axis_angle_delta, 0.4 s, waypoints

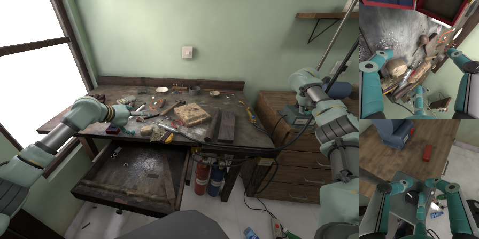R 426 -865 95, -5 -73 -68, -84 40 -36, 31, tips 0 -24 146, 21 12 146, -16 17 146. L 693 -55 68, 47 -63 -62, 88 27 39, 123, tips 0 71 147, 58 -34 148, -61 -35 147. Base. Head -22 36. Camera 106 -35 461, 75 -30 -59, -37 -93 0

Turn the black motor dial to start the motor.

right position: 0.5 1.2 -0.1; rotation: 0.21 -0.97 0.14 0.4; gripper: 3.3; thumb: 0.0 0.0 0.0; index: 0.0 0.0 0.0; middle: -0.6 -0.5 0.1
left position: -1.4 0.1 -0.2; rotation: -0.01 0.01 -1.00 16.2; gripper: 12.7; thumb: 0.0 0.0 0.0; index: 0.6 -0.3 -0.2; middle: 0.0 0.0 0.0
